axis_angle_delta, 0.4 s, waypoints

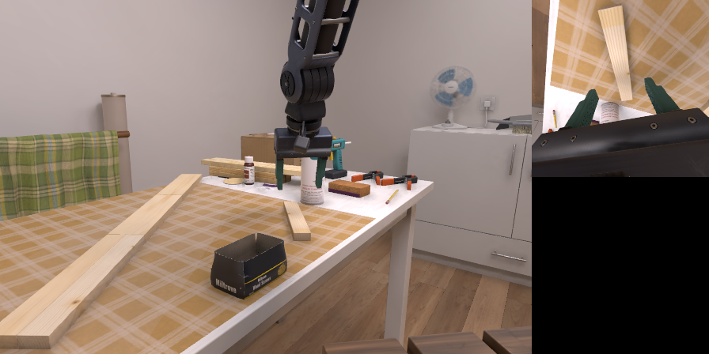R 798 190 102, 33 -3 -94, 3 100 -2, 75. Camera 61 359 274, 97 -13 -21, -13 -99 0

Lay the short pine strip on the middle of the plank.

position: 2.7 0.2 -8.1; rotation: 0.39 -0.37 -0.85 3.3
